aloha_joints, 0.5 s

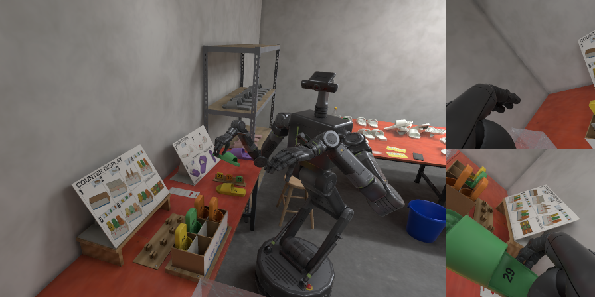R joints 9 22 32 133 49 -92 -20, 402 -348 231, 38 1 -92, 87 32 37, 44, tips 15 18 124, 23 77 125, 6 77 125, -10 43 56, -22 42 51. L joints 61 53 -29 122 41 -76 40, 530 254 426, 57 -6 -82, -81 9 -57, 96, tips 15 12 123, 21 -106 124, 4 -106 125, -13 -107 122, -28 -104 102. Torso joints 320. Base. Camera 1126 821 867, -49 -77 -40, -85 53 2
[1.066, 0.932, -0.502, 2.123, 0.715, -1.332, 0.691, 1.00, 0.015, 0.012, 0.123, 0.021, -0.106, 0.124, 0.004, -0.106, 0.125, -0.013, -0.107, 0.122, -0.028, -0.104, 0.102, 0.161, 0.383, 0.552, 2.324, 0.854, -1.611, -0.349, 0.46, 0.015, 0.018, 0.124, 0.023, 0.077, 0.125, 0.006, 0.077, 0.125, -0.010, 0.043, 0.056, -0.022, 0.042, 0.051, 0.320, 0.000, 0.000, 0.000]

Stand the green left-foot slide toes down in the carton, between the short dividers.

[1.067, 0.931, -0.503, 2.122, 0.714, -1.332, 0.691, 1.00, 0.015, 0.012, 0.123, 0.021, -0.106, 0.124, 0.004, -0.106, 0.125, -0.013, -0.107, 0.122, -0.028, -0.104, 0.102, 0.161, 0.384, 0.553, 2.322, 0.855, -1.612, -0.349, 0.30, 0.018, 0.045, 0.117, 0.022, 0.063, 0.122, 0.005, 0.064, 0.121, -0.010, 0.043, 0.056, -0.022, 0.042, 0.051, 0.320, 0.059, 0.143, -0.137]
